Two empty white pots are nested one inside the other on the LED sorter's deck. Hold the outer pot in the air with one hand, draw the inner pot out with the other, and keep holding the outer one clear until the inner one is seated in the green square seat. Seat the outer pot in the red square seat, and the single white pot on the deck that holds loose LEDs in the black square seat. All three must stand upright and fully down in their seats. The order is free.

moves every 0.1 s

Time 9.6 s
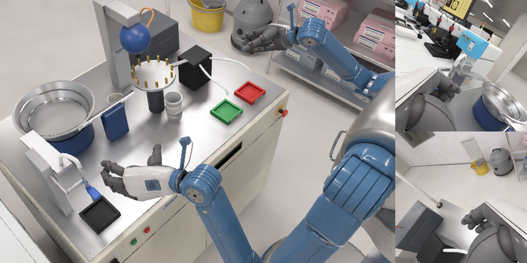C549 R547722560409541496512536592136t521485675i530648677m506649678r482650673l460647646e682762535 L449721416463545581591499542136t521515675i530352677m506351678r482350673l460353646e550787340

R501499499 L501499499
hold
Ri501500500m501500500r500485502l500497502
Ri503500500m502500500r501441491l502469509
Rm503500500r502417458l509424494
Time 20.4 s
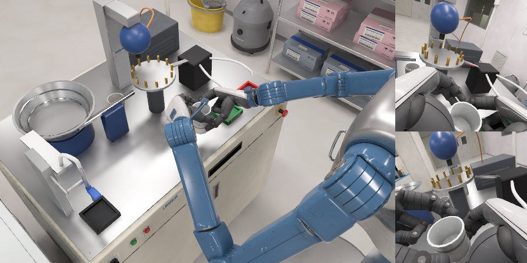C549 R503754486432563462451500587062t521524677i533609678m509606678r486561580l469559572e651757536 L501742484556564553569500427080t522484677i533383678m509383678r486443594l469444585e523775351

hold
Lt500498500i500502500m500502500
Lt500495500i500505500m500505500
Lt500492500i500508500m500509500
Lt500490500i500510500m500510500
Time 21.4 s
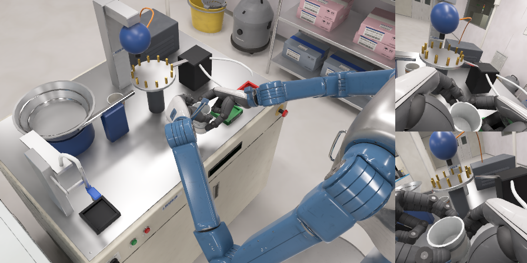C549 R503754486432563462451500587062t521524677i533609678m509606678r486561580l469559572e651757536 L501742483556564553569500427063t522475676i534392678m509391678r486443590l470444581e523775351

Lt500488498i499507499m500508498r500500496l501499496
Lm500508499r500500496
Lt500489499r500499496l500499497
Lm500507499r500499496l500499497
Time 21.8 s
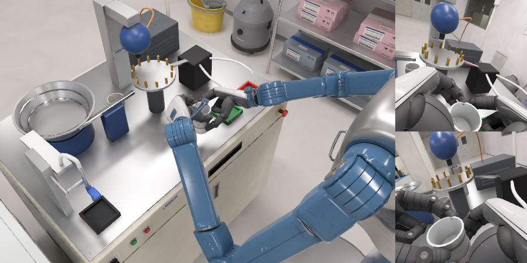C549 R503754486432563462451500587062t521524677i533609678m509606678r486561580l469559572e651757536 L501742483556564553569500427061t521475676i533393678m509392678r486443585l470443577e523775351

L501498500
L501494500t501487499m500506499r499499497l500499497
L501490500
L502487500r499498498l500499498
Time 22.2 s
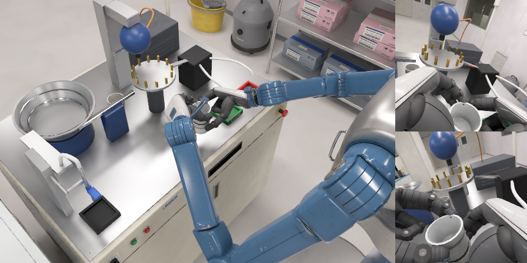C549 R503754486432563462451500587062t521524677i533609678m509606678r486561580l469559572e651757536 L500740483556564553569500427061t521475677i533393678m509392678r486442581l469441574e522775352

R503498501 L502486500
R511496503 L502483500
R522493505 L503482501r500498499e493496511
R535489509 L505486503500499500500
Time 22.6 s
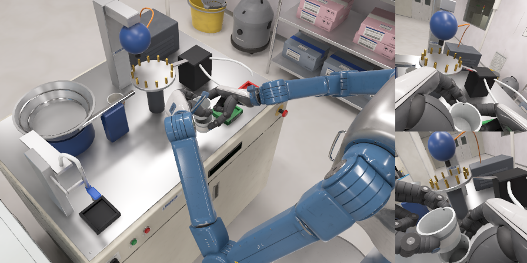C549 R507753487432563462451500587062t521524677i533609678m509606678r486561580l469559572e654757537 L501734483556564553569500428061t521475677i533393678m509392678r486440580l469441573e519773354

R545486513e539489518 L508492505500497500500
R550486517500499500500e547484521 L511500507500496500500
R551487520e553480521 L513508510500495500500
R549490524500498500500e559476520 L515516513500494500500
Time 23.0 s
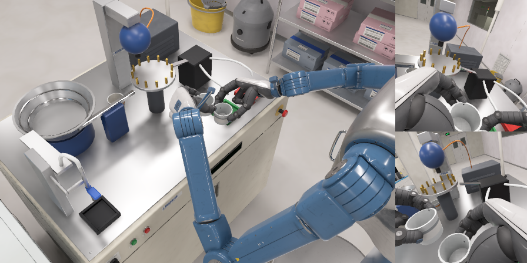C549 R527748493432563462451500587062t521524677i533609678m509606678r486561580l469559572e673752545 L504734487553564556573499431061t521475677i533393678m509392678r486439580l469441572e521775357

R546493529500498500500e563470519 L518521514500492500500
R543497534500497499500 L520526515500491500500
R542500538 L520528516500491501500
R540501539 L520528516500491501500
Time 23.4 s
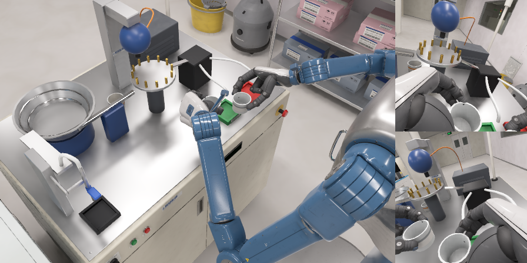C549 R545746507433563460448500586062t521524677i533609678m509606678r486561580l469559572e700739551 L511744494546564561580500440061t521475677i533393678m509392678r486439580l469441572e533782358

R539502539e564456505 L519528515500492500500
R539502539e560452502 L517525514500493500500
R539502539500501500500e556451498 L514522511500493500500
R537502540500503500500e549454494 L511516508500495500500
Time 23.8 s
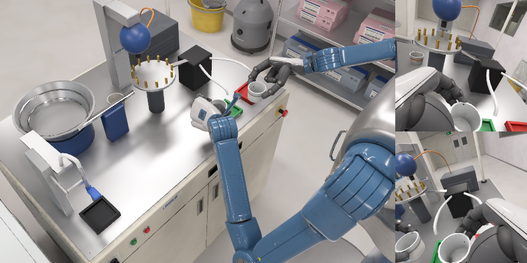C549 R561748523433563460449500586062t521524677i533609678m509606678r486561580l469559572e726719551 L518755500539565566586499449061t521475677i533393678m509392678r486439580l469441572e546788361

R534503541500504500500e541455493 L507510504500496500500
R528506543500503500500 L503505501
R522508546500503500500
R517509547500503500500
